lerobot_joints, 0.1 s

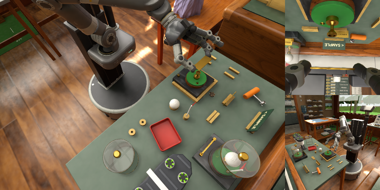R joints 87 31 118 120 -101 53 -25, 648 47 1014, 86 -6 -50, 8 100 2, 71, tips 0 -48 176, 30 96 176, 0 46 178, -30 95 176. Torso joints 479. Base. Camera 787 -382 1501, -37 31 -88, 74 66 -8
{"j1.pos": 87.3, "j2.pos": 30.7, "j3.pos": 118.1, "j4.pos": 120.1, "j5.pos": -101.4, "j6.pos": 52.8, "j7.pos": -25.1, "grip.pos": 46, "thumb_x.pos": 0.0, "thumb_y.pos": -48.3, "thumb_z.pos": 175.6, "index_x.pos": 30.3, "index_y.pos": 95.9, "index_z.pos": 175.6, "middle_x.pos": 0.0, "middle_y.pos": 45.5, "middle_z.pos": 178.0, "ring_x.pos": -30.3, "ring_y.pos": 95.1, "ring_z.pos": 175.8, "t1.pos": 479.0, "forward.pos": 0.0, "left.pos": 0.0, "turn_left.pos": 0.0}

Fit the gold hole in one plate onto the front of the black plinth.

{"j1.pos": 87.1, "j2.pos": 30.6, "j3.pos": 117.7, "j4.pos": 120.7, "j5.pos": -102.2, "j6.pos": 52.4, "j7.pos": -23.9, "grip.pos": 37, "thumb_x.pos": 0.0, "thumb_y.pos": -37.8, "thumb_z.pos": 174.1, "index_x.pos": 30.3, "index_y.pos": 95.1, "index_z.pos": 175.9, "middle_x.pos": 0.0, "middle_y.pos": 29.7, "middle_z.pos": 175.6, "ring_x.pos": -30.3, "ring_y.pos": 94.6, "ring_z.pos": 176.0, "t1.pos": 504.1, "forward.pos": 0.0, "left.pos": 0.0, "turn_left.pos": 0.0}
